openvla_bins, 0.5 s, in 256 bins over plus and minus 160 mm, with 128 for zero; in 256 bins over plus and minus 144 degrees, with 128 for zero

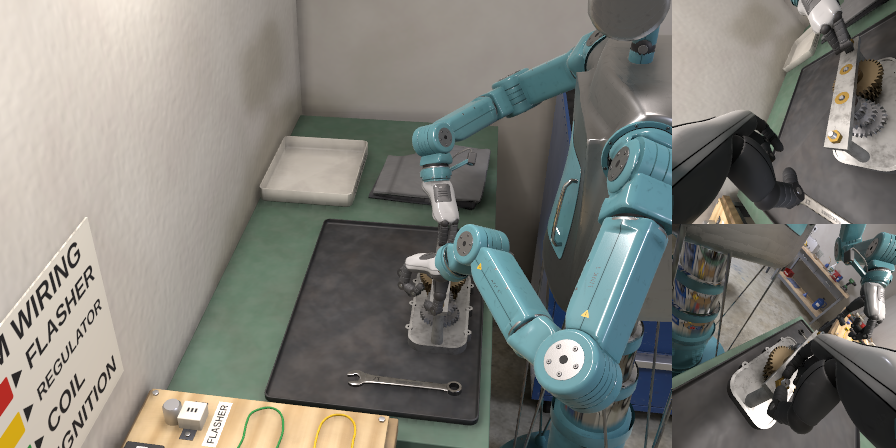R 231 43 1698, 3 83 56, 6 56 -83, 5, tips 18 33 105, 18 61 108, 7 44 72. L 148 146 1463, -15 84 53, 64 49 -59, 17, tips 17 -25 106, 17 -69 107, 6 -44 74. Base. Camera 1089, -3 -83 -56

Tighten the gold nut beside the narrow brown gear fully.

128 128 128 128 142 138 0 128 131 127 128 125 127 128 128 124 79 151 83 130 112 132 43 128 128 128 128 128 128 128 128 128 128 128 128
